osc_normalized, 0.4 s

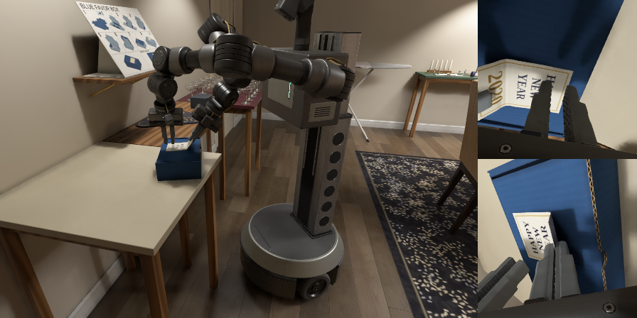R 519 40 862, 59 -15 -79, -76 20 -61, 0. L 606 51 870, -4 -21 -98, 97 -25 2, 14. Base. Camera 709 1022 1242, -33 -84 -43, -93 36 1

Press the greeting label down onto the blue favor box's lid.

[0.000, 0.000, -0.003, 0.000, 0.000, 0.000, 1.00, -0.033, -0.163, -0.138, 0.053, 0.024, -0.003, 0.80, 0.000, 0.000, 0.000]
